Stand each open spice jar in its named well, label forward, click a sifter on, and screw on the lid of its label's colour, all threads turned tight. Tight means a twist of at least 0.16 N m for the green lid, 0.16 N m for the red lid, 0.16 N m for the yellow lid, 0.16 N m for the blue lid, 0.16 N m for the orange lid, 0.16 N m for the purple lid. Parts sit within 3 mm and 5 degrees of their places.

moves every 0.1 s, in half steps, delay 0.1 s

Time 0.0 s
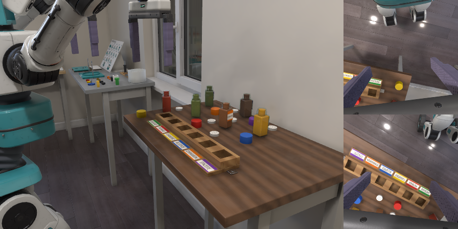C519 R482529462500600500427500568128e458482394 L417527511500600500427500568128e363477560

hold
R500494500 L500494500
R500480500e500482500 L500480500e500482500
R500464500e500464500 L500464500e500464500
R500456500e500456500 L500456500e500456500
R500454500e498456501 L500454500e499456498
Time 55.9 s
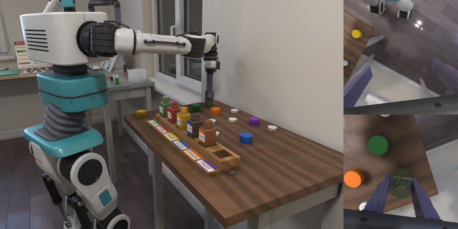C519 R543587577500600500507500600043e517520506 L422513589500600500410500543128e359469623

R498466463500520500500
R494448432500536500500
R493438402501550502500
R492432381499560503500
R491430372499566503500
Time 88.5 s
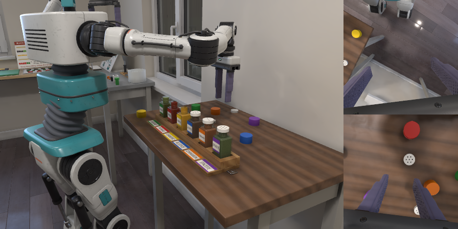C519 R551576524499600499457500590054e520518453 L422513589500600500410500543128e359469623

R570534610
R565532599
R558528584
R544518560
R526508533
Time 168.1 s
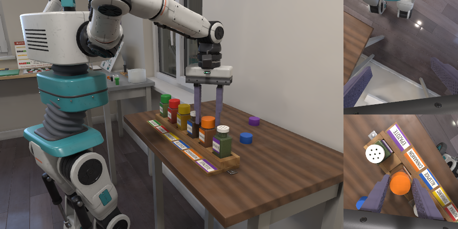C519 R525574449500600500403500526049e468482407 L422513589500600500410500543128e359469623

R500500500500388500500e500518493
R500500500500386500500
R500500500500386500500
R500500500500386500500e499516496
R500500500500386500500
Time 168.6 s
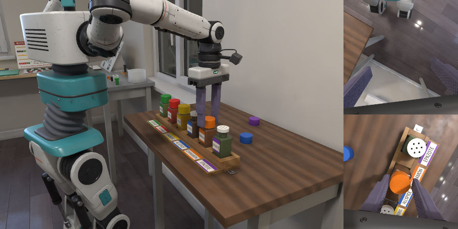C519 R525574449499600500432500427049e468486405 L422513589500600500410500543128e359469623

R500500500500386500500
R500500500500386500500e498516494
R500500500500390500500
R500500500500404500500
R500502500500424500488
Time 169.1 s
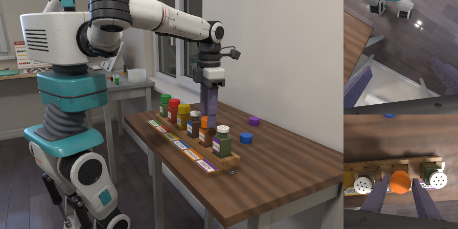C519 R525574449500600500531500405049e467491404 L422513589500600500410500543128e359469623

R500500500500458500500
R500500500
hold
R500500500500500500500
hold
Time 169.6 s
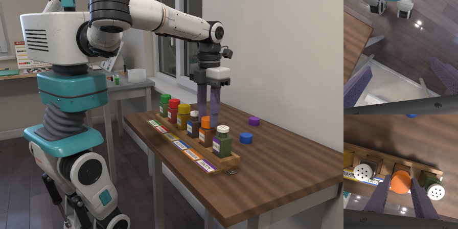C519 R525574449500600500555500416042e467491404 L422513589500600500410500543128e359469623

R500500500500504500500
R500500500500528500500e499502498
R500500500500556500500
R500500500500580500500
R500500500500596500500e498492501
R502500499500602500500
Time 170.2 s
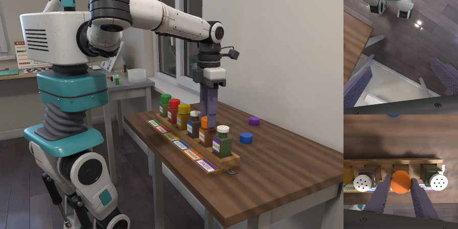C519 R525574450500600500519500402042e467490404 L422513589500600500410500543128e359469623

R502500499499602498500
R502500499499602498500e499490503
R501500497499604498500
R501502497498604501500
R501502497498602501500e503488505
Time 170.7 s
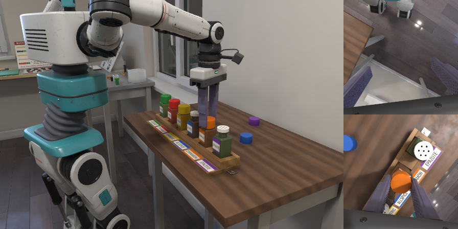C519 R525574450500600501422500437042e468486405 L422513589500600500410500543128e359469623

R501502497497602499500
R498502497497602499500
R498502497498588501500e501488504
R499500496498570501500
R498500497498546501500
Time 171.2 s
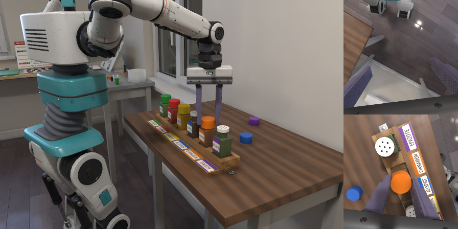C519 R525574450500600501401500515042e468484406 L422513589500600500410500543128e359469623

R497500499500526500500
hold
hold
R498500501500502500518
hold
hold
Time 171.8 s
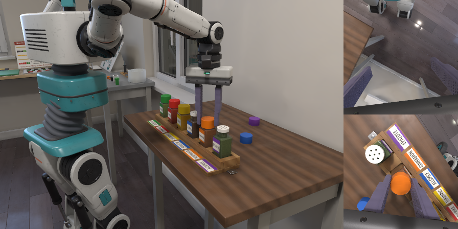C519 R525574449500600500407500536042e468482407 L422513589500600500410500543128e359469623

hold
R500500500
hold
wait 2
R500490500
R500476500
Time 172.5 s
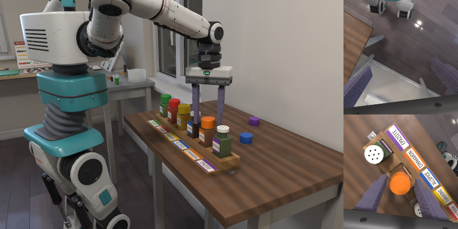C519 R525574450500600500407500537060e468482407 L422513589500600500410500543128e359469623

R506458501500494500500
R512446507500482500500e502504499
R528458517500456500500e527518501
R547482529498432501500e555528507
R559500535498414501500e572536515
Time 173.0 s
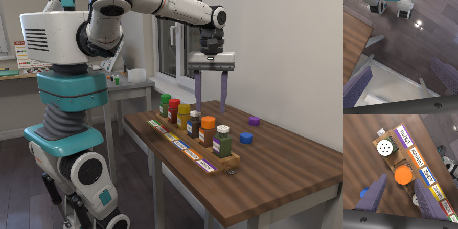C519 R528563451500600500402500521060e469483406 L421513589500600500410500543128e359469623

R564510539500404500500e576542522
R567526540500400500500
R567542540500398500500
R568554542502398499500
R567560540501402497500
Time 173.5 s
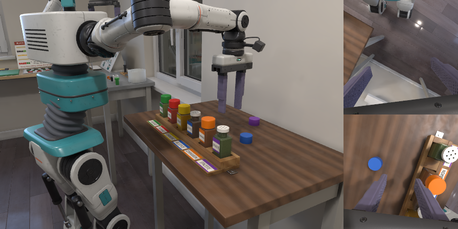C519 R545568462499600500424499435060e490495413 L422513589500600500410500543128e359469623

R563556538501408497500
R555550533501418497500
R538534521501444497500
R521518510501470497500
hold
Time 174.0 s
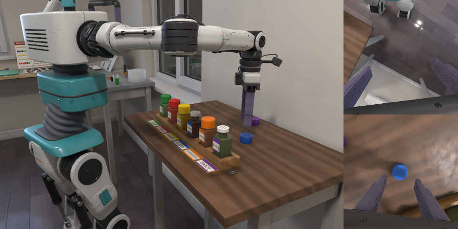C519 R560582471499600500492500400060e504508423 L422513589500600500410500543128e359469623

hold
hold
hold
R500500500500500500500
R500502500
R500514500
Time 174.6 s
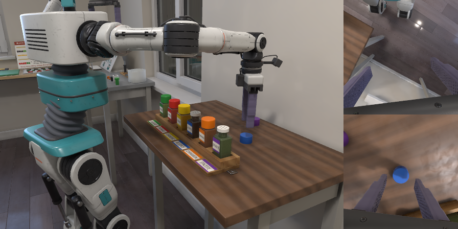C519 R561583472500600500497500400060e504508424 L422513589500600500410500543128e359469623

R499528498
R499550498
R500564500
R500552500
R500532500500500500476
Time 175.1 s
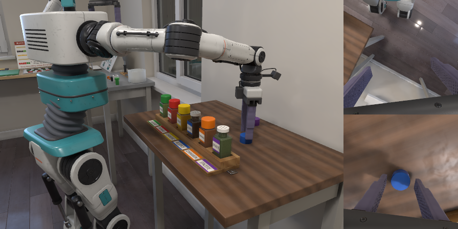C519 R561595472500600500497500400060e505510425 L422513589500600500410500543128e359469623

R498516501
hold
hold
R501500497
hold
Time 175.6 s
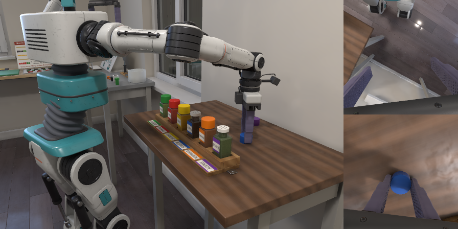C519 R561598472500600500497500400042e506511425 L422513589500600500410500543128e359469623

R500500500
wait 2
R497494499500492500500
R493486500500480500500
R482468498500454500500
R470452498500428500500
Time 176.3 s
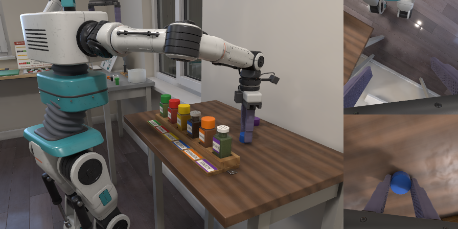C519 R561596472500600500504500400042e505510425 L422513589500600500410500543128e359469623

R465440497500412500500
R462434496500404500500e471472474
R459432496501400502500
R459434496499400503500
R459434496499400503500
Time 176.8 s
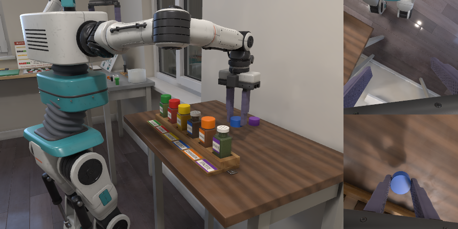C519 R551580471501600500577499436042e497502418 L422513589500600500410500543128e359469623

R460436497499400503500
R460446497500400500500
R459460496500400500500
R459478496499400503500e476492485
R460492497499398503500e478500485
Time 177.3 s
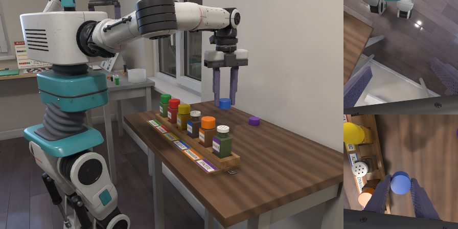C519 R539564470501600500596499527042e489495413 L422513589500600500410500543128e359469623

R462500496500398500500e477498486
R461500495500400500500
R459500496498400501500
R460500497498400501500
R460500497501400502500
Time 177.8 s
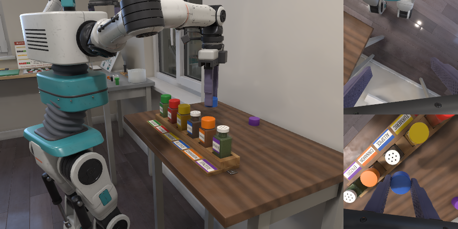C519 R528563468501600500532500595042e482494409 L422513589500600500410500543128e359469623

R461502495501400502500e472502487
R463508495500408500500e479510490
R467516498498420501500
R479518497498444501500
R490514499500470500500
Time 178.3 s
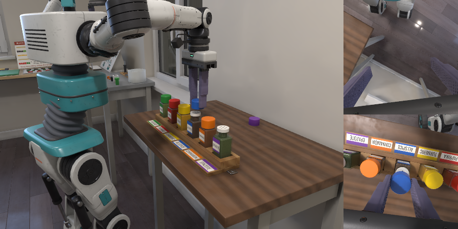C519 R518565468500600500447500585042e476495405 L422513589500600500410500543128e359469623

R496508501500488500500
hold
hold
hold
R500502500
R500504500
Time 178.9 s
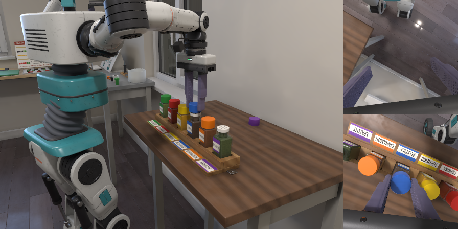C519 R516567467500600500435500576042e475495405 L422513589500600500410500543128e359469623

R500506500
R500508500
R500510500
R500508500
R500504500
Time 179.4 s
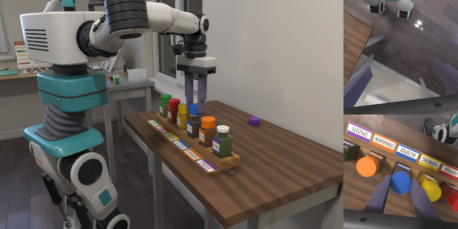C519 R516569467500600500435500576042e475495405 L422513589500600500410500543128e359469623

R500502500
hold
hold
R500506500
R500514500
R500516500
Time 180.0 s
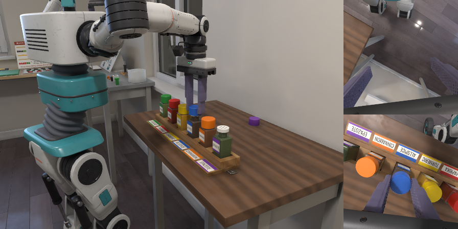C519 R516571467500600500435500576042e475494405 L422513589500600500410500543128e359469623

R500514500500504500500
R500510500500530500500
R500506500500560500500
R500504500500586500500
R500504500500604500500e500500500
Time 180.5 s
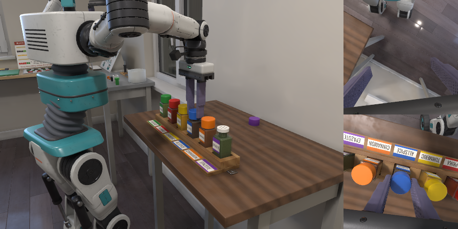C519 R516573467500600500455500589042e475494406 L422513589500600500410500543128e359469623

R500504500500612500500
R500504500500614500500
R500504500500614500500
R500504500500612500500
R500504500501614502500e497492499
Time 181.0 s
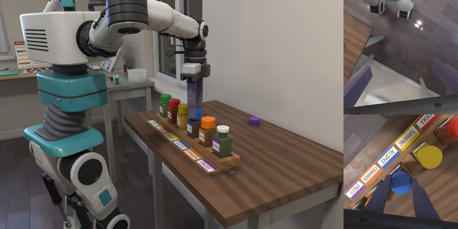C519 R516573467500600500554500584042e475492406 L422513589500600500410500543128e359469623

R500504500501614502500
R500504500500614500500
R500504500500614500500e497492499
R500502500502612499500
R500502500500612500500
